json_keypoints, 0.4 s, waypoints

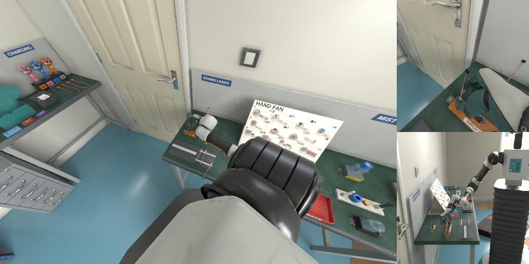R 463 -442 874, 41 34 -85, 63 -77 0, 7, tips 15 32 124, 16 63 125, 7 43 74, -10 41 66, -22 39 59. Base. Head -48 52. Camera 41 -61 1540, 41 -45 -79, -74 -67 0
{"arm": {"points": [413.6, -482.2, 975.6, 454.5, -431.7, 873.9, 471.3, -452.3, 873.9], "thumb": [15.5, 31.6, 124.1], "index": [15.6, 63.0, 125.0], "middle": [6.7, 43.3, 73.8], "ring": [-9.6, 40.7, 65.7], "little": [-21.5, 39.1, 59.2]}, "base": [0.0, 0.0, 0.000], "head": [-0.838, 0.908]}

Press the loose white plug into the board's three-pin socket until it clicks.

{"arm": {"points": [403.5, -464.5, 973.7, 457.8, -428.6, 872.0, 467.7, -452.8, 872.1], "thumb": [15.4, 31.5, 124.2], "index": [15.5, 62.9, 125.0], "middle": [6.7, 43.4, 74.0], "ring": [-9.6, 40.7, 65.8], "little": [-21.2, 39.1, 58.8]}}
